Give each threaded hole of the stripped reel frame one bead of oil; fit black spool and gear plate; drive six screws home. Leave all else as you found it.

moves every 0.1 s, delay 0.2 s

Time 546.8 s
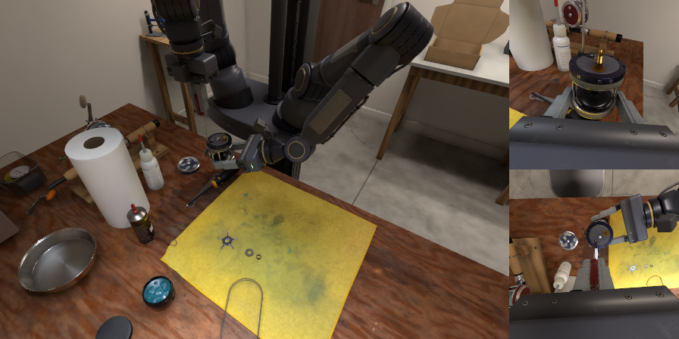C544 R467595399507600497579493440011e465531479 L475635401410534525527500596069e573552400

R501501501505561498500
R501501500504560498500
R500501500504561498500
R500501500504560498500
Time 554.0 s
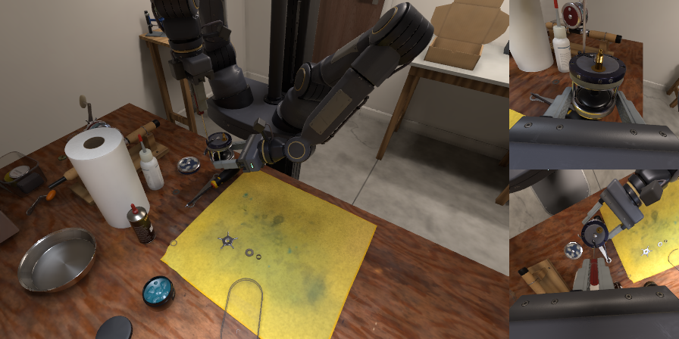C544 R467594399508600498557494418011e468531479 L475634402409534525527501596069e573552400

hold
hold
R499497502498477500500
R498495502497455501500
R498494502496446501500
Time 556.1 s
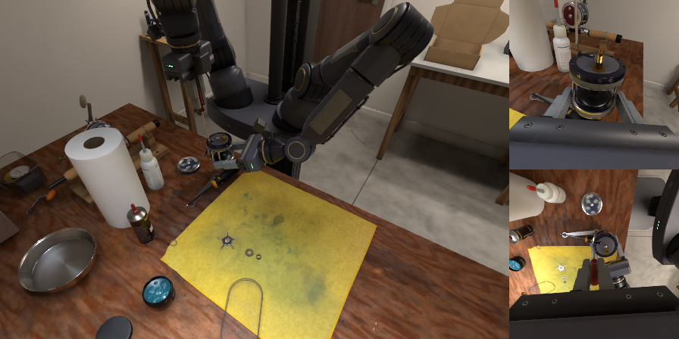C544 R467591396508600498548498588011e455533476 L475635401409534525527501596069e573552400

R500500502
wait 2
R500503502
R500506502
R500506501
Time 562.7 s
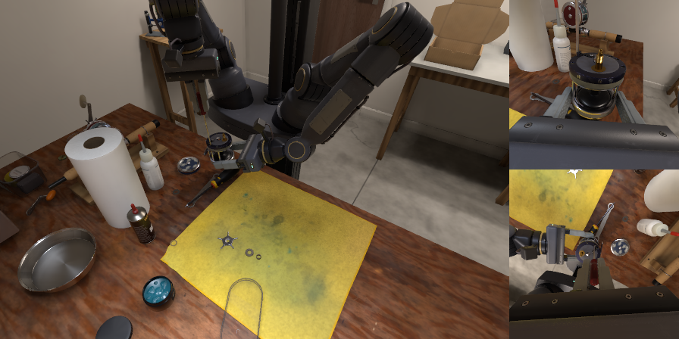C544 R468593396508600498400508501011e444537473 L475635401409534525527501596069e573552400

R498501502505558499500
R499501502505560499500
R499501503505561499500
R499501504505561499500
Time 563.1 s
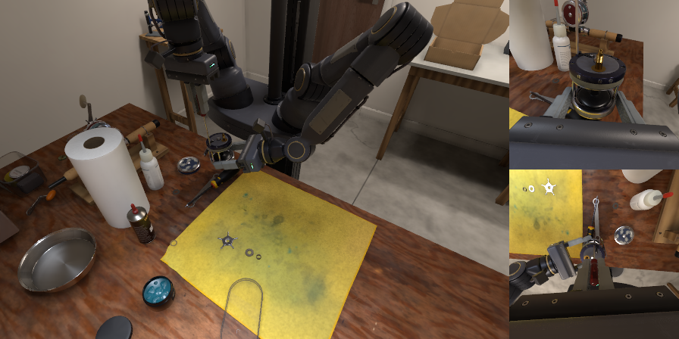C544 R468594396508600498417508555011e447536474 L475635401410534525527500596069e573552400

R500501504505560498500
R500501503505560498500e515495502
R500501503505561498500
R501501504505561499500
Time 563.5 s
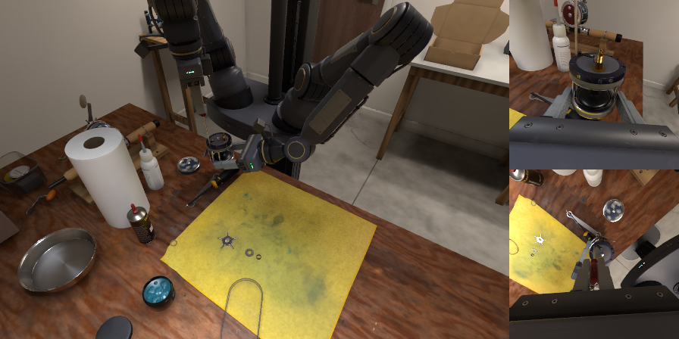C544 R467594396508600497490504599011e451534476 L475635402410534525527500596069e573552400

R502501504505562498500
R502501503505560498500
R502501503505560498500
R502501503505561498500
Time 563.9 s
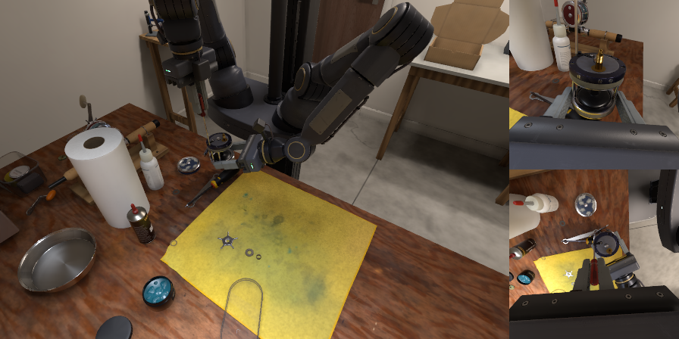C544 R468594397508600497572497569011e457532477 L475635401410534525527500596069e573552400

R502501502505560498500
R502501502505560498500e518502497
R502501501505560498500
R503501501505561498500
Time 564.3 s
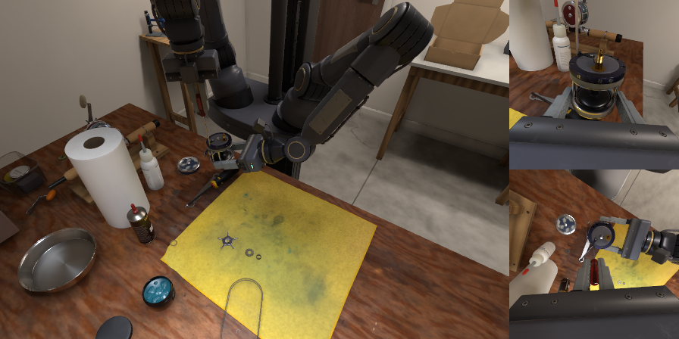C544 R468594397508600497599492486011e463531477 L475635402410534525527500596069e573552400

R502501501505561498500
R502501501505561498500
R501501500505561498500
R501501500505561498500e519504495
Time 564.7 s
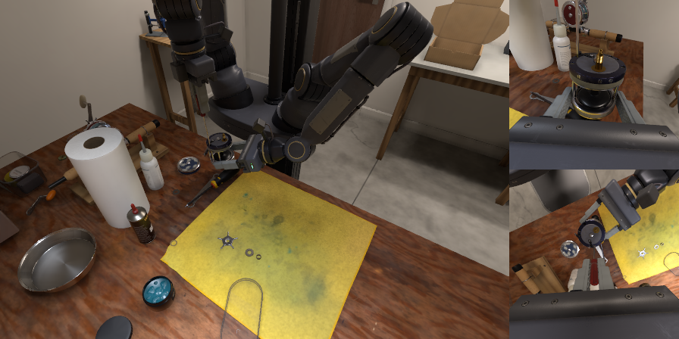C544 R469594397507600497551494414011e470532477 L475635401410534525527500596069e573552400

R501501500504560498500
R500501500504560498500
R499501500504561498500
R499501500505562498500
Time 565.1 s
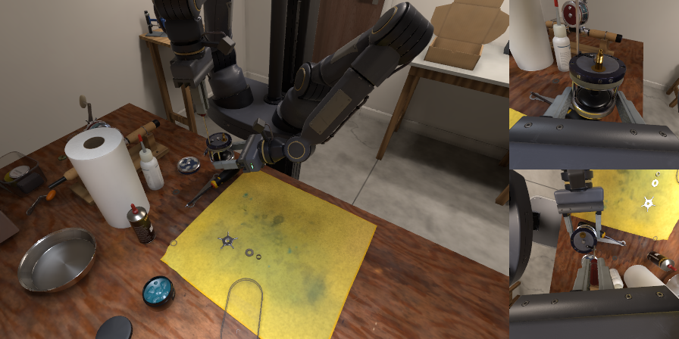C544 R469594396508600498465500406011e477533475 L475635401410534525527500596069e573552400

R499501501505561498500
R499501501504557499500e517509494
R500498501502535500500
R500495501501510500500
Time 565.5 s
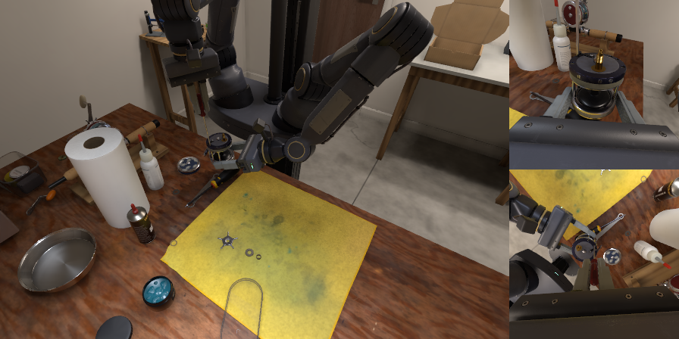C544 R468594396508600498405507470011e483536473 L475635401410534525527500596069e573552400

R500496502498478500500
R501498502496453501500
R502498503495442501500
R501499503495441501500
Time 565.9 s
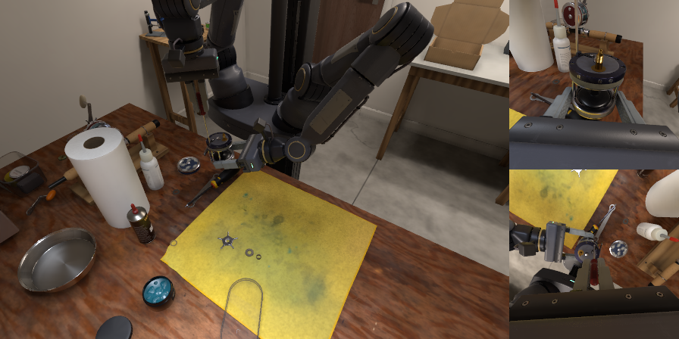C544 R468593395508600498401507486011e484537473 L475634401409534525527501596069e573552400

R500499503495440501500
R500499503495440501500e488496502
R500499503495440502500
R500499503495441502500
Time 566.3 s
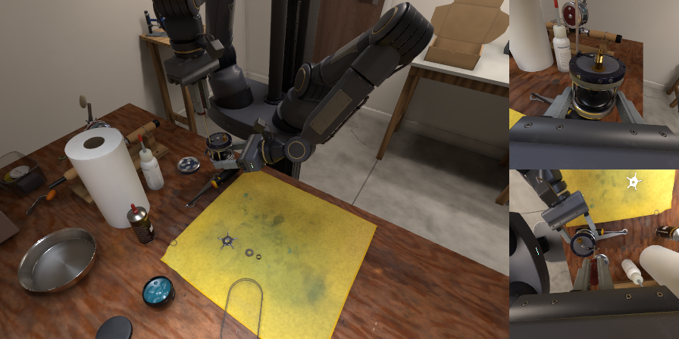C544 R469593396508600498448502414011e477534475 L475635401409534525527501596069e573552400

R499499504495440502500
R499499504496440501500
R499499503496440501500
R498500502495440501500
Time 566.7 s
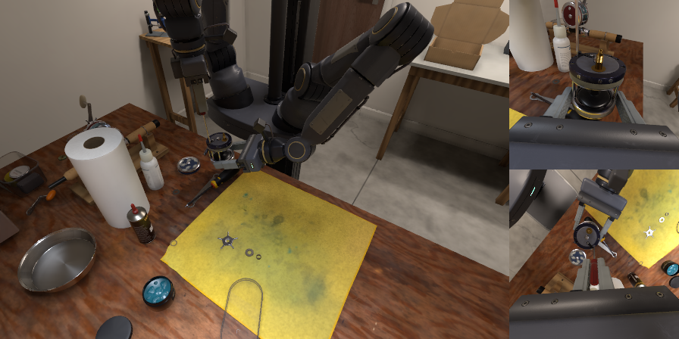C544 R469593397508600497534495406011e472532477 L475635401409534525527501596069e573552400

R498499502495440501500
R498499502495441502500
R498499502495440502500e489501500
R498500501495439501500
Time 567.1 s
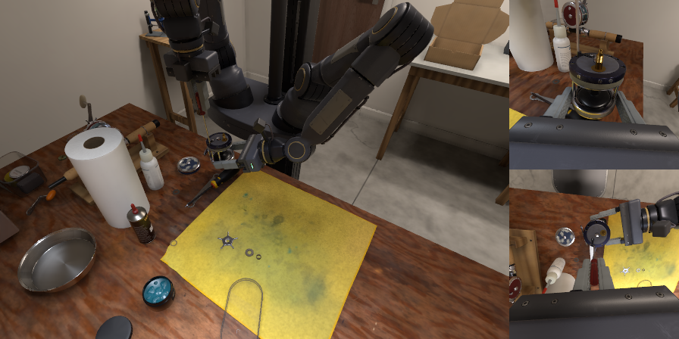C544 R468593397508600498594492468011e464532477 L475635401409534525527501596069e573552400

R499500501495440501500
R498499501495439502500
R499499500495441502500
R499499500495440501500
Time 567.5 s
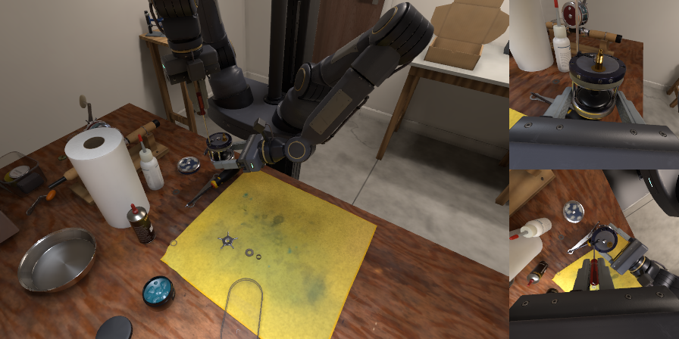C544 R468593397508600498583494555011e458532477 L475635401409534525527501596069e573552400

R500499500495439501500
R500499500495441501500
R501499500495440502500e492504496
R500500500495440502500
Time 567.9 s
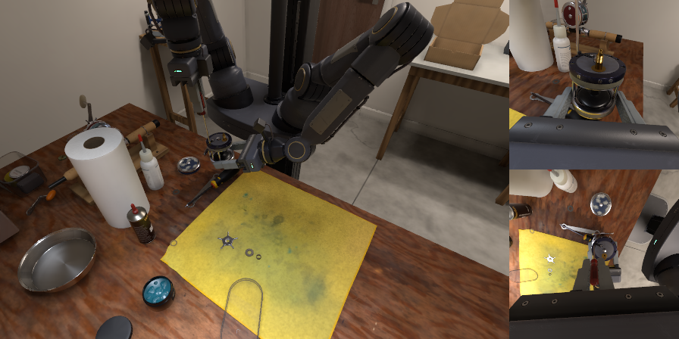C544 R467593396508600498510501599011e452533476 L475635401409534525527501596069e573552400

R501500501495439501500
R501499501495440501500
R501499501495440501500
R502499501495445501500
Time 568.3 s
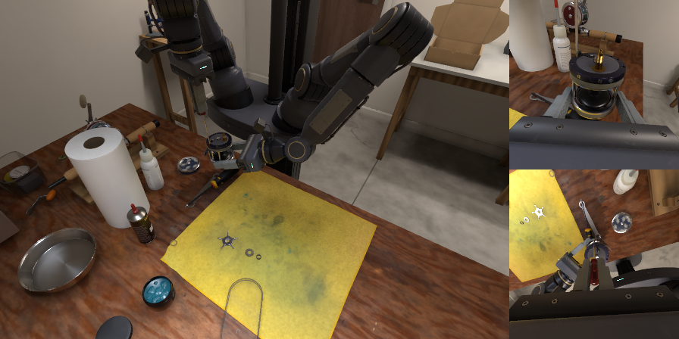C544 R468593396508600498428507570011e448535474 L475635401409534525527501596069e573552400

R501499501497466501500
hold
R500499502500498500500
hold
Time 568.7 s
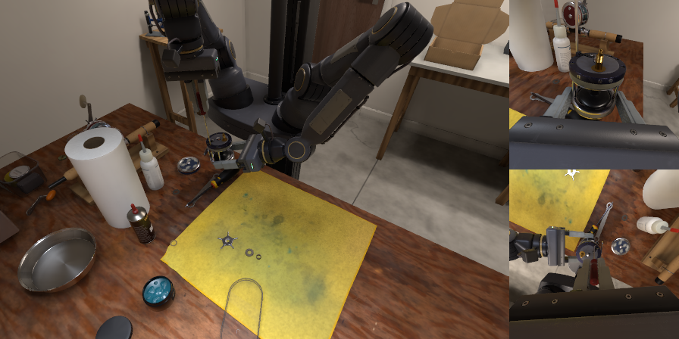C544 R468593395508600498400508502011e444537473 L475635401409534525527501596069e573552400

hold
R500502502
R500505502500504500500
R499504502502525500500
R498502502503547499500e511495502
